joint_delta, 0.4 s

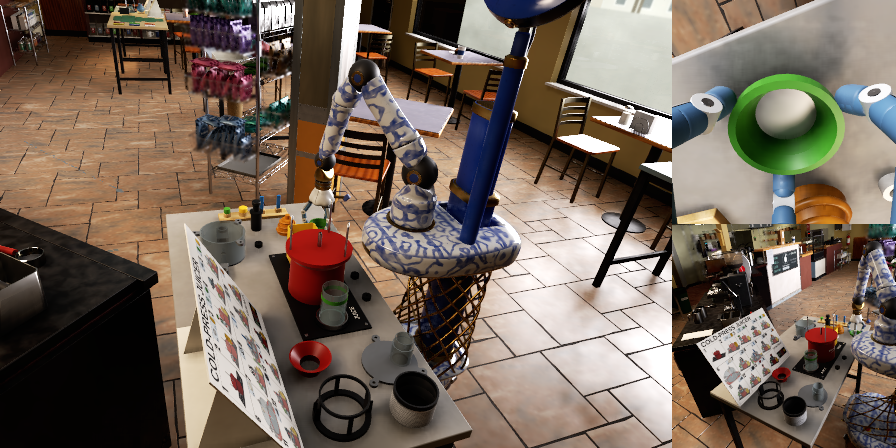R joints 49 36 -1 131 3 14 -93, 278 -259 26, 0 0 -100, 77 64 0, 75, tips 0 -44 147, 40 23 147, -39 23 147. Torso joints 490. Base. Camera 803 1134 878, -34 -80 -50, -94 34 9

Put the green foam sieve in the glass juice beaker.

R495443495508495549506483t500505499i493496499m507496499 B500500500
